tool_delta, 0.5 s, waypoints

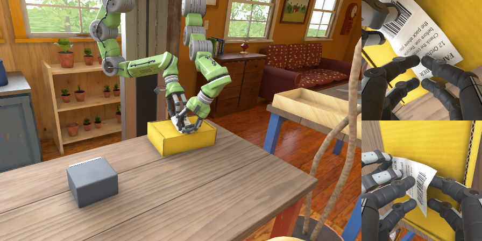R 23 428 990, 27 81 -52, -37 59 72, 16, tips 19 -16 146, 18 16 146, -18 15 146, -18 -16 146. L 45 444 906, -42 89 14, 84 45 -30, 1, tips 18 6 145, 18 -10 146, -18 -10 146, -18 7 145. Base. Camera 538, 3 41 91, 100 -7 0

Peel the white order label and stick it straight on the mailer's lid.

R502512489499501500505t500499501i500503500m500501500r500499501 L502501508500500500522t499522507i500500500m500500500r500517506 B500500500
